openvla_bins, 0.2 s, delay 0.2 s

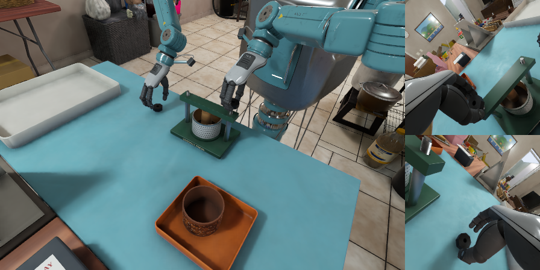R -167 -126 807, -6 72 69, -66 49 -57, 53, tips 15 13 124, 22 81 126, 4 80 126. L 83 -92 610, -6 72 69, 65 -49 58, 29, tips 15 -23 124, 21 -67 125, 4 -67 125. Base. Camera 517, 6 -72 -69

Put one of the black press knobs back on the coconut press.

128 128 128 128 128 128 139 128 128 128 128 128 128 128 128 128 128 131 129 129 131 126 40 128 128 128 128 128 128 128 128 128 128 128 128
